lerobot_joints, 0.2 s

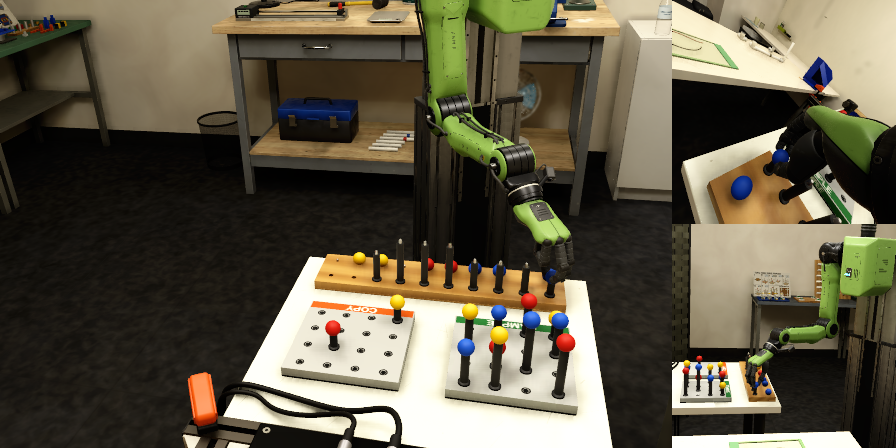R joints -2 -3 96 -48 -3, 506 -132 70, 16 1 -99, 99 4 16, 17, tips 14 32 124, 24 64 125, 6 64 125, -10 43 55. Torso joints 794. Camera 1395 -788 742, -85 23 -47, 28 96 -5
{"j1.pos": -2.0, "j2.pos": -2.8, "j3.pos": 95.9, "j4.pos": -48.0, "j5.pos": -3.4, "grip.pos": 18, "thumb_x.pos": 14.3, "thumb_y.pos": 32.2, "thumb_z.pos": 123.9, "index_x.pos": 24.3, "index_y.pos": 64.4, "index_z.pos": 125.4, "middle_x.pos": 6.5, "middle_y.pos": 64.0, "middle_z.pos": 124.9, "ring_x.pos": -10.2, "ring_y.pos": 42.8, "ring_z.pos": 55.5, "t1.pos": 793.6}

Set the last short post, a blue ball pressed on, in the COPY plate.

{"j1.pos": -1.8, "j2.pos": -2.9, "j3.pos": 100.8, "j4.pos": -53.1, "j5.pos": -3.9, "grip.pos": 2, "thumb_x.pos": 18.3, "thumb_y.pos": 60.2, "thumb_z.pos": 112.0, "index_x.pos": 21.4, "index_y.pos": 48.4, "index_z.pos": 120.4, "middle_x.pos": 5.5, "middle_y.pos": 51.0, "middle_z.pos": 118.9, "ring_x.pos": -10.1, "ring_y.pos": 42.0, "ring_z.pos": 56.0, "t1.pos": 793.8}
